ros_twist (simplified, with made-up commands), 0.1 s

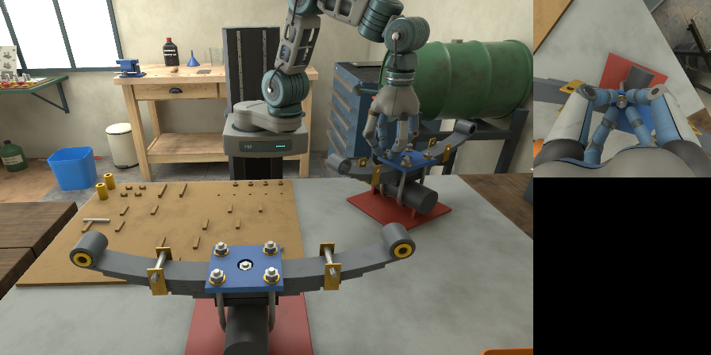R 470 345 165, 0 0 -100, -8 100 0, 24, tips 0 -22 157, 22 0 157, 0 22 157, -22 0 157. Base. Camera 1216 36 487, -89 1 -46, 2 100 -2

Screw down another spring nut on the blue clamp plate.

twist: {linear: {x: 0.000, y: 0.000, z: 0.000}, angular: {x: 0.00, y: 0.00, z: -0.21}}
gripper: {position: 0.014}
thumb: {thumb_x: 0.000, thumb_y: 0.000, thumb_z: 0.000}
index: {index_x: 0.000, index_y: 0.000, index_z: 0.000}
middle: {middle_x: 0.000, middle_y: 0.000, middle_z: 0.000}
ring: {ring_x: 0.000, ring_y: 0.000, ring_z: 0.000}
cmd_vel: {linear: {x: 0.000, y: 0.000}, angular: {z: 0.00}}
